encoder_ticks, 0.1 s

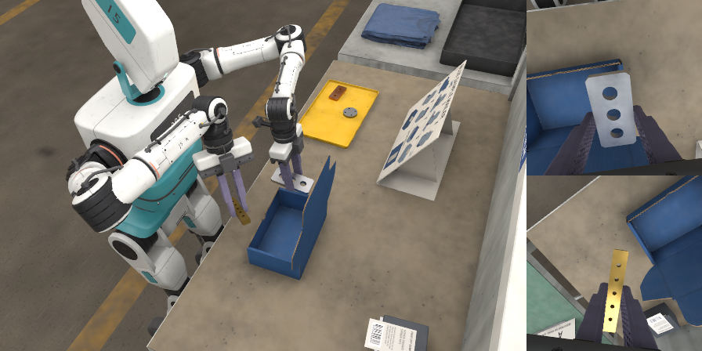R joints 126 31 -94 113 106 -101 119, 406 -148 321, 27 -22 -94, 64 77 1, 19. L joints 103 34 -97 111 93 -86 78, 437 116 172, 13 1 -99, -2 100 1, 56. Torso joints 359. Base. Camera 822 -729 1187, -34 59 -73, 90 43 -7
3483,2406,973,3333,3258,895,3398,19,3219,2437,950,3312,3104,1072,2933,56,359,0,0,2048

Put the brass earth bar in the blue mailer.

3484,2405,974,3333,3259,894,3399,1,3176,2382,916,3301,2987,1128,3004,46,359,0,0,2048
